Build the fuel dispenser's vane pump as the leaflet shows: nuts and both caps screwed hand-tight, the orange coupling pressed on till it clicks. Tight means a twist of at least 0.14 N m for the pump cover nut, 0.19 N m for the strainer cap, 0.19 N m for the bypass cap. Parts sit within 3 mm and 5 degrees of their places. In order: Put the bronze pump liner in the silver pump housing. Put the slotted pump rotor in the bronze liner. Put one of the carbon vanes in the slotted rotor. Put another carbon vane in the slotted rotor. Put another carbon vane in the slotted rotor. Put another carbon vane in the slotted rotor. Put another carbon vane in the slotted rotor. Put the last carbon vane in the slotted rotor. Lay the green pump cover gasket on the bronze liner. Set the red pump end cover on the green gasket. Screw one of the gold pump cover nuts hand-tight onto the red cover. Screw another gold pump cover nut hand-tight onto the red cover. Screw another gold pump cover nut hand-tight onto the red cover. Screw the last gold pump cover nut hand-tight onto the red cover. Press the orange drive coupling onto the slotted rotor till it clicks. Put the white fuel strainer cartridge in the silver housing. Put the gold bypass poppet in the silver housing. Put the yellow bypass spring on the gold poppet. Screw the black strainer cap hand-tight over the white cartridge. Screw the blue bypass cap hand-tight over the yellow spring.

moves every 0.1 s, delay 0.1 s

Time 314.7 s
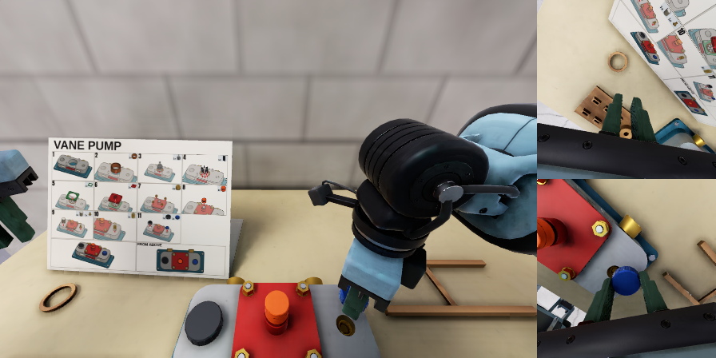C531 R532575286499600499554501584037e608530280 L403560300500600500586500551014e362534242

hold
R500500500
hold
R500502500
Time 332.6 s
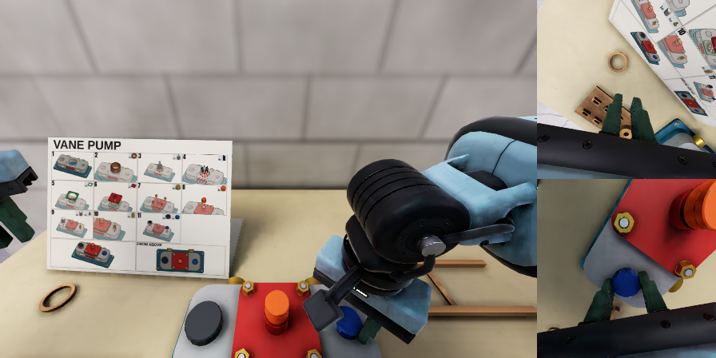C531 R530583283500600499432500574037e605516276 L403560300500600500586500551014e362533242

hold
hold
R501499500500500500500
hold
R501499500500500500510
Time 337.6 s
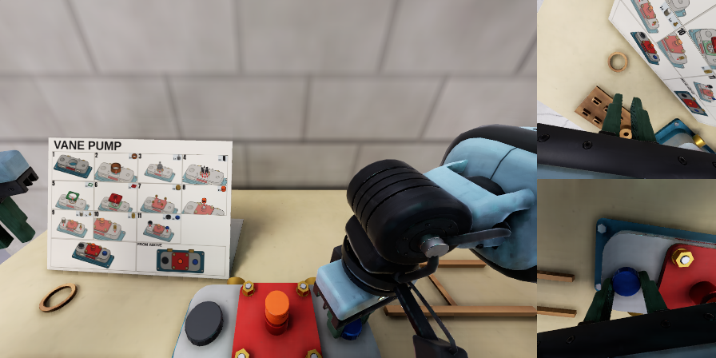C531 R530583283500600500404500473037e606522278 L403560300500600500586500551014e362534242

R501500499499549500500
R501500499499549500500
R501500499500547500500e499490496
R501500500500532500500
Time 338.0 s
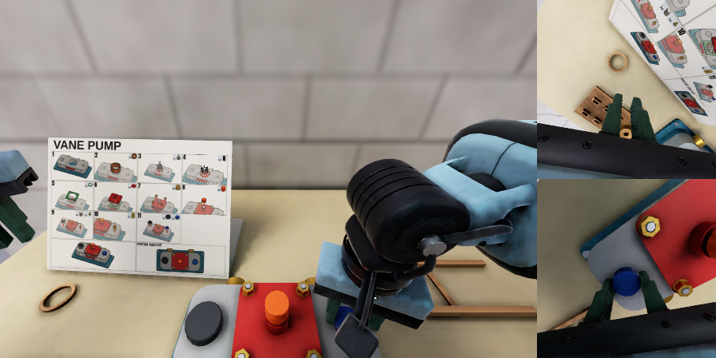C531 R530583283500600499410500544037e606518277 L403560300500600500586500551014e362534242

hold
R501500500
R501500500500502500500
hold
R501500500500502500510
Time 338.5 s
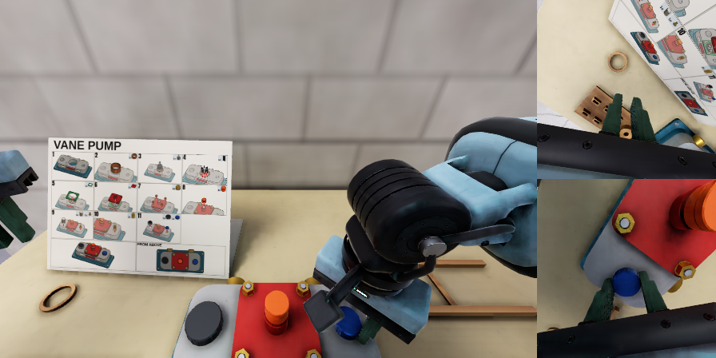C531 R529583283499600499425500566036e605516276 L403560300500600500586500551014e362534242

R501500500500502500509
hold
hold
hold
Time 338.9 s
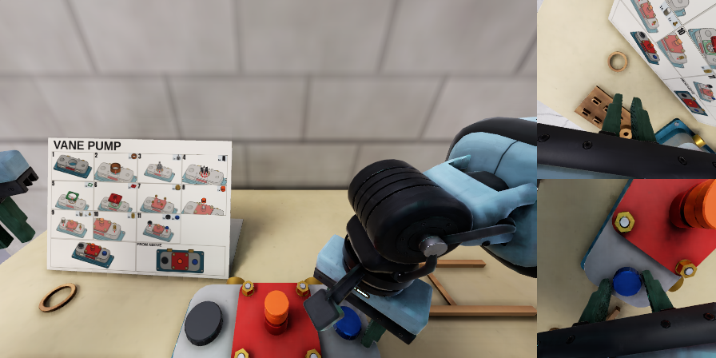C531 R530583283499600499426500567045e606516276 L403560300500600500586500551014e362534242

hold
R500490500
R501480500500500500535e503498497
R507473500e510503495
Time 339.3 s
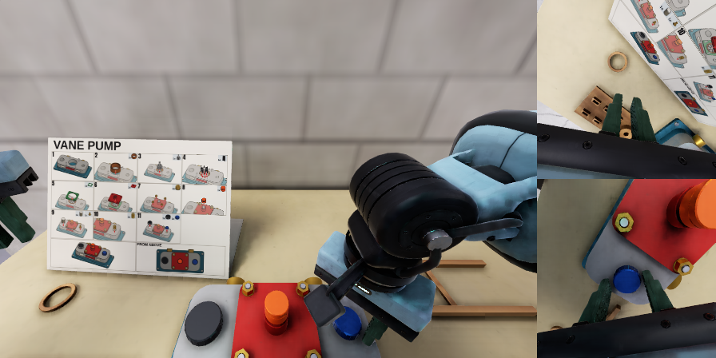C531 R530580283499600500426500567048e606516275 L403560300500600500586500551014e362534242

R515469500e514503491
R521466500e518500486
R523464499e518503487
R524465499e517502486
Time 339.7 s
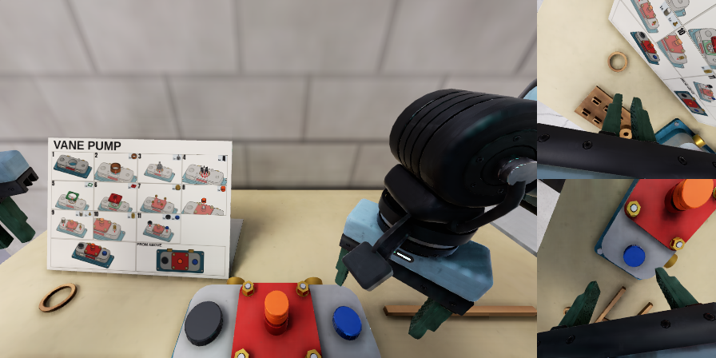C531 R537566283499600500426499567080e612516271 L403560300500600500586500551014e362534242

R523468500500500499500
R519474501
R514483500
R508492500
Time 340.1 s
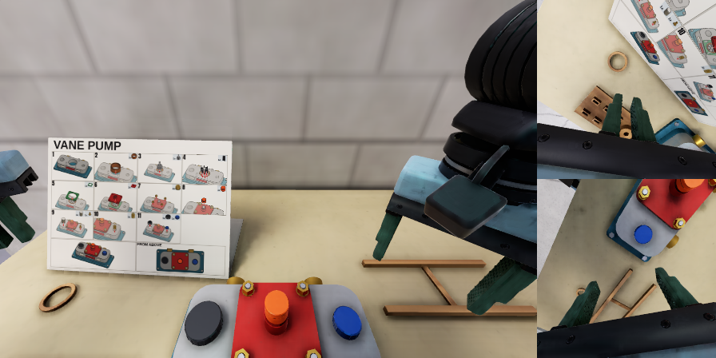C531 R546553283499600500426500567080e618516265 L403560300500600500586500551014e362534242

R502498500501500500500
hold
hold
hold
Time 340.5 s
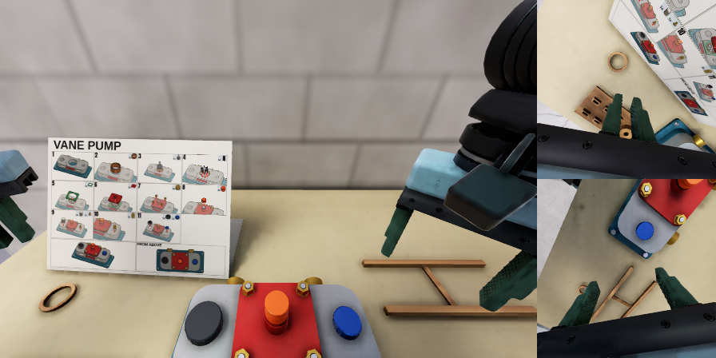C531 R547552283499600501426499567080e620516264 L403560300500600500586500551014e362534242

hold
hold
hold
hold
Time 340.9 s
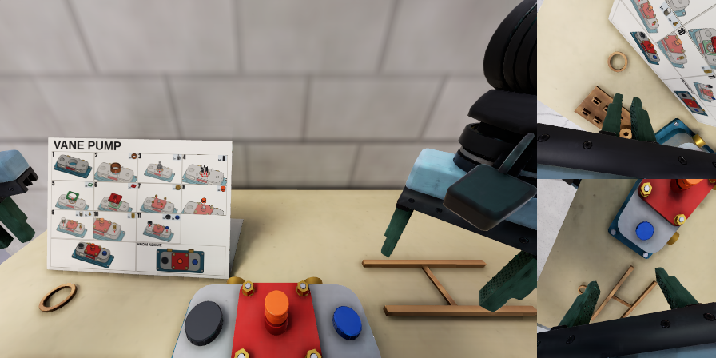C531 R547552283499600501426499567080e620516264 L403560300500600500586500551014e362534242

hold
hold
hold
hold
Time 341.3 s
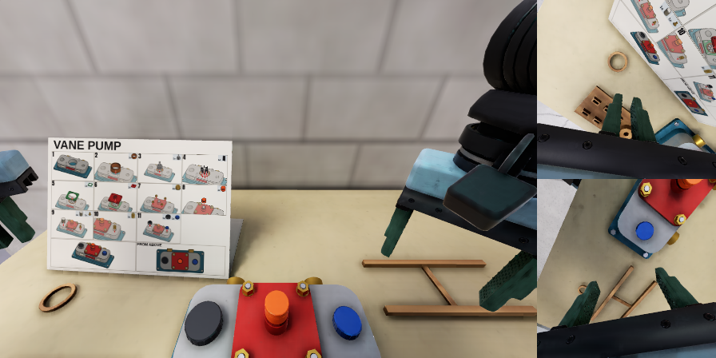C531 R547552283499600501426499567080e620516264 L403560300500600500586500551014e362534242

done
